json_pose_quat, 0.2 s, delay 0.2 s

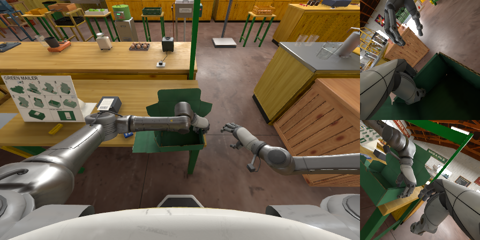R 443 -249 914, 41 20 -89, 80 39 46, 71, tips 11 7 134, 25 94 135, 6 94 135, -11 95 131. L 529 -124 837, 17 -1 -98, 3 100 0, 3, tips 17 -41 133, 23 -61 134, 6 -60 134, -11 -59 130. Base. Head 0 52. Camera 130 -2 1462, 62 0 -78, 0 -100 0
{"right": {"position": [0.443, -0.249, 0.914], "rotation": [0.125, 0.513, 0.825, 0.200], "gripper": 0.071, "thumb": [0.011, 0.007, 0.134], "index": [0.025, 0.094, 0.135], "middle": [0.006, 0.094, 0.135], "ring": [-0.011, 0.095, 0.131]}, "left": {"position": [0.529, -0.124, 0.837], "rotation": [0.088, 0.016, 0.996, -0.003], "gripper": 0.003, "thumb": [0.017, -0.041, 0.133], "index": [0.023, -0.061, 0.134], "middle": [0.006, -0.060, 0.134], "ring": [-0.011, -0.059, 0.130]}, "base": [0.000, 0.000, 0.000], "head": [0.001, 0.899]}

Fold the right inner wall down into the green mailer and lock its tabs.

{"right": {"thumb": [0.011, 0.008, 0.134]}, "left": {"position": [0.557, -0.124, 0.835], "rotation": [0.088, 0.016, 0.996, -0.001], "gripper": 0.000, "thumb": [0.020, -0.071, 0.119], "index": [0.022, -0.043, 0.126], "middle": [0.006, -0.051, 0.130], "ring": [-0.011, -0.058, 0.129]}, "head": [0.003, 0.899]}
